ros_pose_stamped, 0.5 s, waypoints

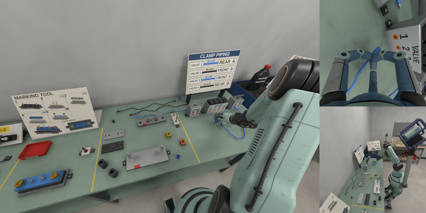R 413 -343 42, 61 2 -79, 43 -85 32, 2, tips 0 -10 133, 4 3 129, -9 7 133. Base. Head -15 45. Camera 49 189 673, 68 -18 -71, -26 -97 0
pose: {position: {x: 0.4131, y: -0.3426, z: 0.0419}, orientation: {x: 0.908, y: 0.265, z: 0.313, w: 0.083}}
gripper: {position: 0.0016}
thumb: {thumb_x: 0.0000, thumb_y: -0.0102, thumb_z: 0.1330}
index: {index_x: 0.0044, index_y: 0.0029, index_z: 0.1290}
middle: {middle_x: -0.0087, middle_y: 0.0068, middle_z: 0.1330}
base: {forward: 0.0000, left: 0.0000, turn_left: 0.000}
head: {pan: -0.260, tilt: 0.785}

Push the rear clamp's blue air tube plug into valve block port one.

pose: {position: {x: 0.4225, y: -0.3500, z: 0.0376}, orientation: {x: 0.915, y: 0.237, z: 0.314, w: 0.095}}
gripper: {position: 0.0000}
thumb: {thumb_x: 0.0000, thumb_y: -0.0027, thumb_z: 0.1285}
index: {index_x: 0.0014, index_y: 0.0009, index_z: 0.1280}
middle: {middle_x: -0.0007, middle_y: 0.0008, middle_z: 0.1270}
